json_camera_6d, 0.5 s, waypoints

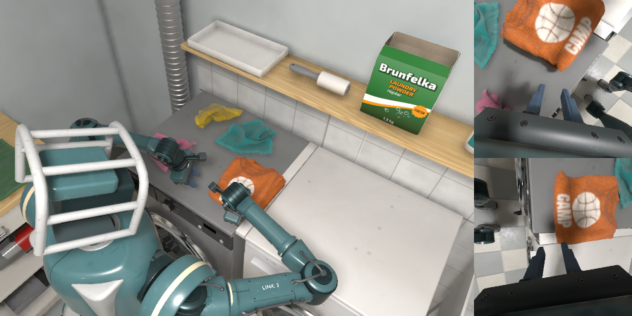R 7 176 1203, 6 35 93, 36 -88 31, 32. L -148 76 1299, 31 48 82, -20 87 -44, 32. Base. Camera 1998, 1 -66 -75
{"right": {"position": [0.007, 0.176, 1.203], "rotation": [-0.930, -0.321, 0.179, 0.363, -0.880, 0.306], "gripper": 0.032}, "left": {"position": [-0.148, 0.076, 1.299], "rotation": [0.930, 0.022, -0.366, -0.196, 0.874, -0.444], "gripper": 0.032}, "base": [0.000, 0.000, 0.000]}

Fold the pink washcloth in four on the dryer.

{"right": {"position": [-0.036, 0.134, 1.217], "rotation": [-0.998, -0.055, 0.032, 0.064, -0.808, 0.585], "gripper": 0.032}, "left": {"position": [-0.152, 0.014, 1.338], "rotation": [0.955, -0.266, 0.131, 0.290, 0.748, -0.597], "gripper": 0.032}, "base": [0.000, 0.000, 0.000]}
